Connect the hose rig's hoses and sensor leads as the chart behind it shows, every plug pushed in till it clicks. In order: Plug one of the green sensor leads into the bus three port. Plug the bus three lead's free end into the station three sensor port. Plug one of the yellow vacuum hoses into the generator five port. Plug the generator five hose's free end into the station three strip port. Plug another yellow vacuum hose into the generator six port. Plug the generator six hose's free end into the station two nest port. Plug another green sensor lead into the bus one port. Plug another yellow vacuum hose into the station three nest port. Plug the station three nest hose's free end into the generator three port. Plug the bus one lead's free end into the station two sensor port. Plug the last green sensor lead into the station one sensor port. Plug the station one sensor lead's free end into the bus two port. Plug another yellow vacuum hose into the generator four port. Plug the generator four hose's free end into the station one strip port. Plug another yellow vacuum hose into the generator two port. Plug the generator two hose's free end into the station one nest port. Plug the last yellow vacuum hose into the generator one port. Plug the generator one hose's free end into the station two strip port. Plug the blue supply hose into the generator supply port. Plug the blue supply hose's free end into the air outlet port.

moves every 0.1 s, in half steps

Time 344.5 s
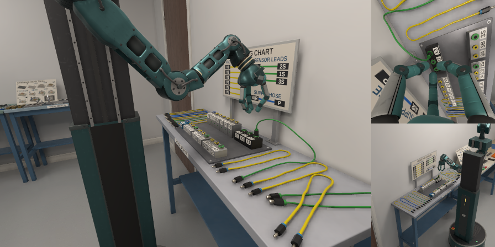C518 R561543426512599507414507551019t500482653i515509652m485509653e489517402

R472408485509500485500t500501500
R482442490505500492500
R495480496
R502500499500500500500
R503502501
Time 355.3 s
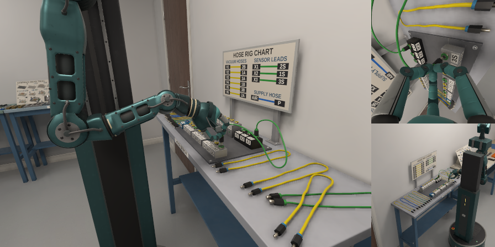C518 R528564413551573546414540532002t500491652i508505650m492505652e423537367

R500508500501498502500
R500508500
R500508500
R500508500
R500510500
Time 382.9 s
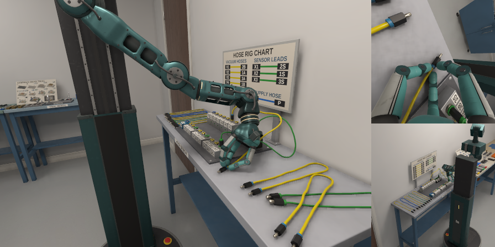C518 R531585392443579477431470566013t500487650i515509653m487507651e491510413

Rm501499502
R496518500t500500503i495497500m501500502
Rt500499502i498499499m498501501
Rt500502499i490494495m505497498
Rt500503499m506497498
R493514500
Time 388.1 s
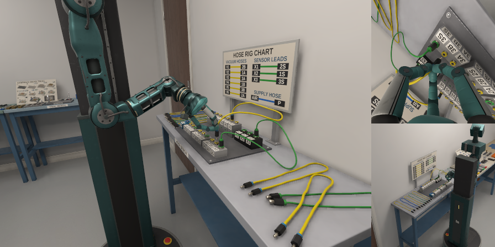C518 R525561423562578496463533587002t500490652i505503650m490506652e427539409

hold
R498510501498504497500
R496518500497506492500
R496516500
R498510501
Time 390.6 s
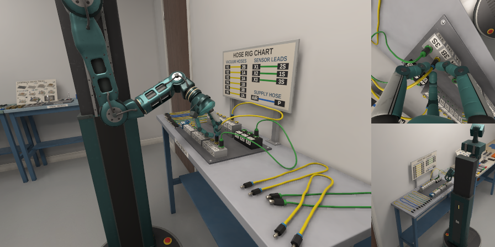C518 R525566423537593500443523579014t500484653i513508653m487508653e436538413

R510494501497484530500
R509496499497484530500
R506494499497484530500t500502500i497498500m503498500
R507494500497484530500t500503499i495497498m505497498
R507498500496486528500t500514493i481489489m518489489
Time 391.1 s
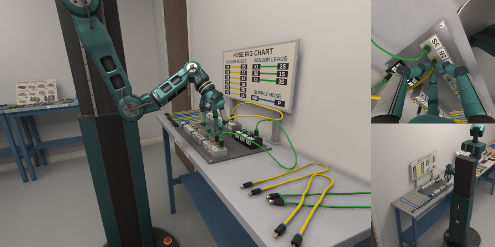C518 R526565424510599501428507569010t500486652i511506652m489507652e450535416

R504500500497490518500t500503500i498499500m502499500
R500500500500496507500t500509496i488493493m512493493
R497502499t500520488i476486481m525486481
R497504499t500525484i470483474m530483474
R497506499t500522486i474485478m527485478
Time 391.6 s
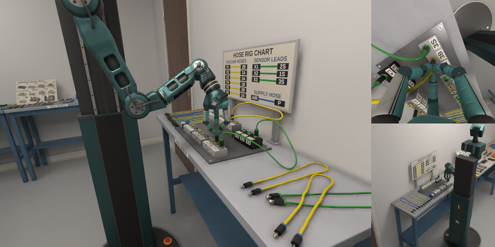C518 R526565423501600500424501565002t500489651i507504651m492504651e454534417

R500510500t500520488i476486481m525486481
R500516500t500519488i477487482m523487482
R498522501t500518489i478487483m523487483
R497528499
R496532498t500519489i477487482
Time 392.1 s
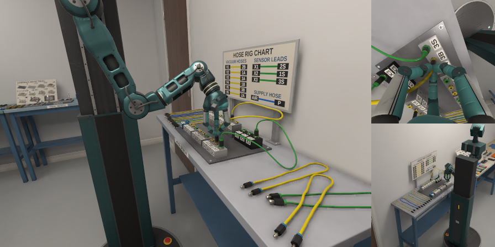C518 R527567424503600500424502565002t500489651i507504650m492505650e454534417

R494532499t500520488i476486481m525486481
R497528499i475486480m525485480
R494528499t500521488i474485480m526485480
Rt500522487i474485479m526485479
Rt500522486i473485478m527484478
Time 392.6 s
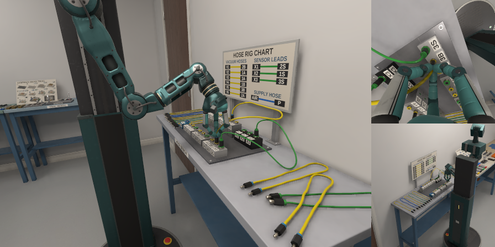C518 R526568423503600501424502565001t500490651i507504650m492504650e453534417

hold
hold
R497512499t500523486i472484477m528484477
R501498502
R503496501t500517490i479488484m521488484
R500498500t500504498i495497496m506497496
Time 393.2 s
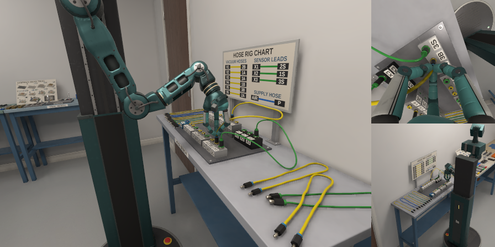C518 R527567423501600500424501565002t500489651i507504650m492504650e454534417

R492490498t500495502i507504502m494503502
R485478495t500493502i508505502m493504502
R480462494501500494500t500493501i509505502m492504502
R476452491504500491500t500497500i504502501m496502501
R472442489505500485500
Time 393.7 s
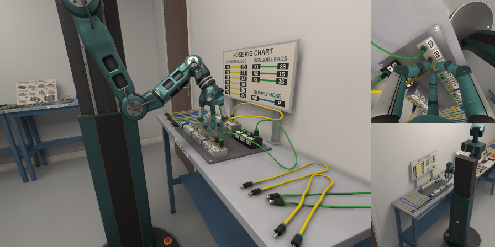C518 R523559422505600502424503565019t500482652i515509652m484509653e451535416

R469434489506502482500t500501500
R469430489507502481500m501500500
R470432490507500484500
R482458494504500491500
hold
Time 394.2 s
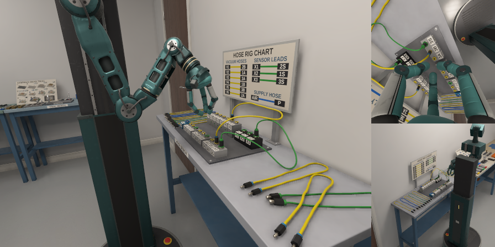C518 R516543420520598507426511566018t500483652i515509652m485509653e447536415

hold
hold
R500500500
hold
B504500500
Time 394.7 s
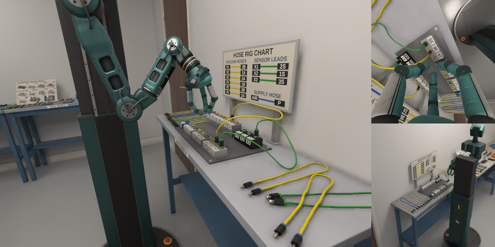C518 R516543420520598507426511566018t500483652i515509652m485509653e448536415

B517500500
B533500500
B545500501
B549500501
B544500501
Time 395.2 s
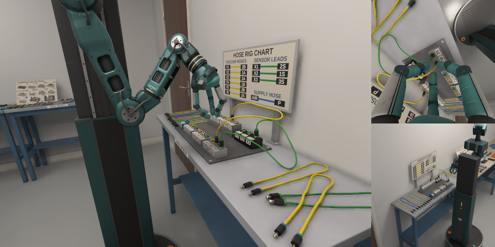C518 R522543404520598507426511566018t500483652i515509652m485509653e453536399

B532500500
B515500500
hold
hold
hold
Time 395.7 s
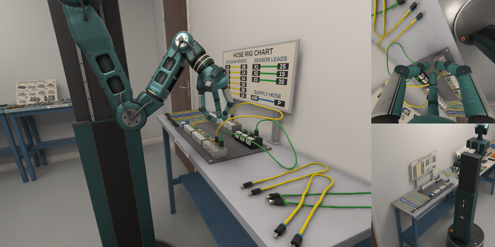C518 R524543397520598507426511566018t500483652i515509652m485509653e456536391

hold
hold
hold
hold
hold
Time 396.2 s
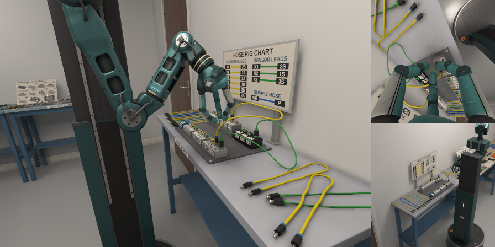C518 R525543396520598507426510566018t500483652i515509652m485509653e456536391

R499488503493500497500
R500478500485500495500
R500472500480500494500
R498472501476500491500
R498472504473500491500
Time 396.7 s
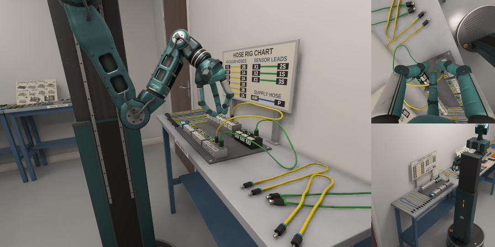C518 R525538396525597493427523564018t500483652i515509652m485509653e457535394

R499470506472500489500
R500470504472500489500
R498472501474500493500
R500474500477500493500
R500476500482500494500
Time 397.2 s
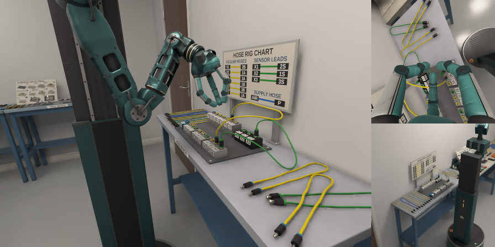C518 R524530396532590470429544556018t500483652i515509652m485509653e457535399

R501486502491500496500
hold
R500500500
hold
hold
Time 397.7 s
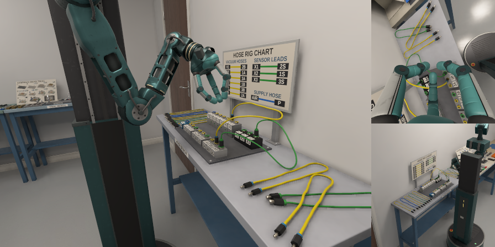C518 R525528396534588467430547554018t500483652i515509652m485509653e457535399

R500510500e500510500
R498526501e500526500
R498542501e497540499
R500550500e495546496
R502552499e494546494
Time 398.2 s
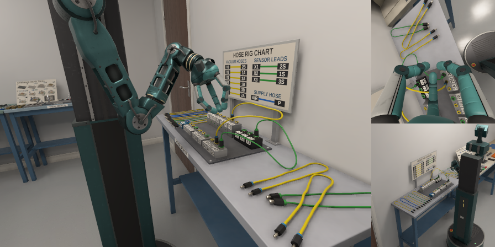C518 R525537396534588467430547554018t500483652i515509652m485509653e456542399

R499546498e496544498
R500532500e505540504
R500514500e509526506
hold
R500500500
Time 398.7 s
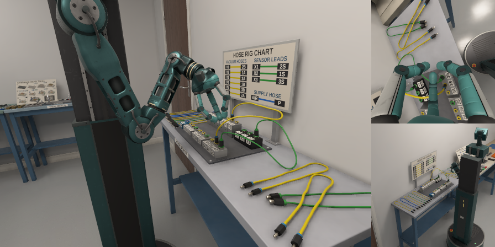C518 R525543396534588467430547554018t500483652i515509652m485509653e457550400

hold
hold
R517500482501502509500
R534500464502502518500
R547502454503504524500
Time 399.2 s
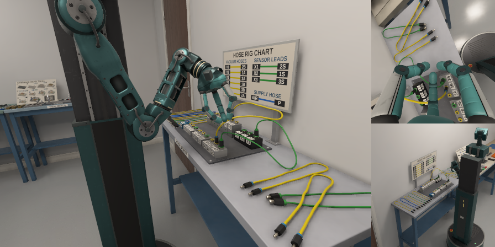C518 R529543391526591467427541555018t500483652i515509652m485509653e462548400

R549504453504506526500
R548508451505506530500
R546512453506506532500
R545518455506506532500
R543522456504506533500
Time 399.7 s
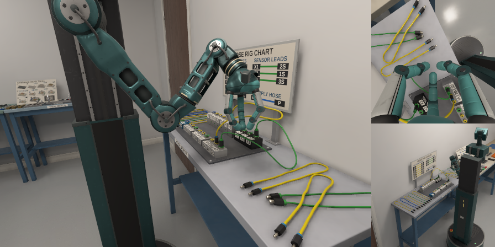C518 R541547379496596471422515561018t500483652i515509652m485509653e481540396

R542528457504506533500
R539534461506506532500
R539540464506506532500
R537542465506506532500
R535546466506504532500
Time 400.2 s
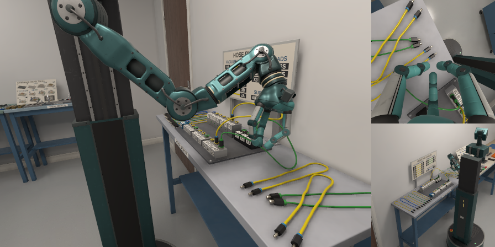C518 R549555370467591476425490565018t500483652i515509652m485509653e496530390

R534550467504504528500
R529552470503504524500
R522552479504504518500
R513552487502502511500
R506548494
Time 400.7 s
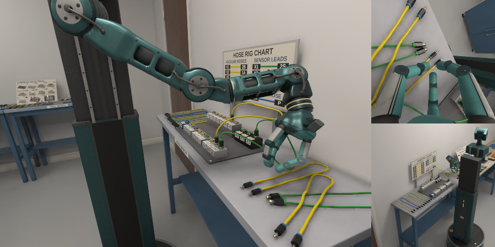C518 R555570363447583481432472567018t500483652i515509652m485509653e508515385

R501530497
R500510500
hold
hold
R489516497499500503500
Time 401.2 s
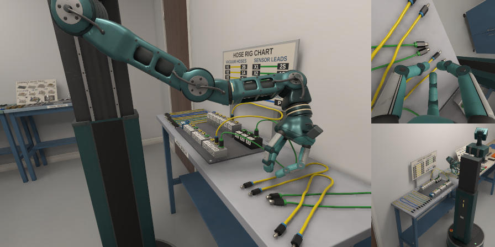C518 R555573363448583480431473567018t500483652i515509652m485509653e508516385

R478532495500498507500
R471542492498496508500
R472542494496496509500
R478542495
R487536499
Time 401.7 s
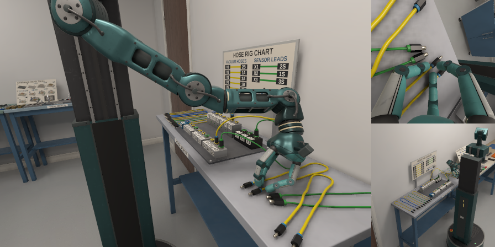C518 R549584361443579478432469566018t500483652i515509652m485509653e505519385

R494528499
R497522499
R496522500t500501502i496498500m503498501
Rm502499501
Rt500500503i496497500m501499502
